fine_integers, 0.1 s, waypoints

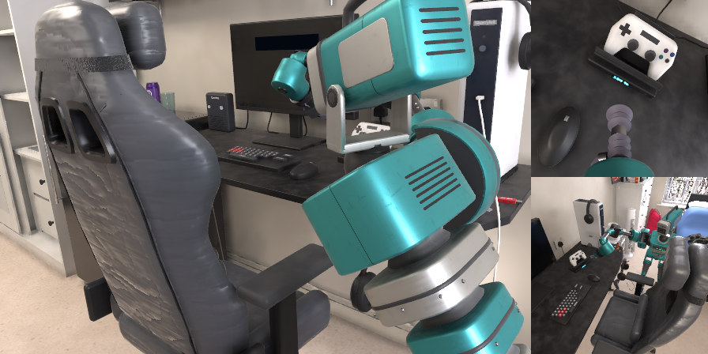R 534 -478 976, -5 -77 -63, -81 -34 48, 40. Camera -215 556 1203, 66 -69 -30, -73 -68 -6
53435,-47778,97635,20267,-10698,4435,4000

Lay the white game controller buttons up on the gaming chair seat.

52782,-54730,95575,18222,-11690,5025,4000
